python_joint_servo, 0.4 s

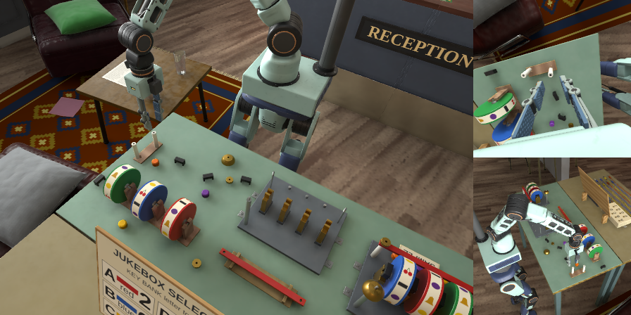R joints 72 34 41 112 -30 46 80, 378 -284 139, 0 1 -100, -100 8 0, 41. Torso joints 424. Base. Camera 941 279 855, -59 -27 -76, -46 88 5
arm.servo_j([1.258, 0.588, 0.711, 1.954, -0.518, 0.794, 1.395])
arm.gripper.move(0.041)
torso.move(0.424)
base.move(0.000, 0.000, 0.000)

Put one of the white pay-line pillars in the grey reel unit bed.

arm.servo_j([1.233, 0.637, 0.665, 1.947, -0.554, 0.750, 1.405])
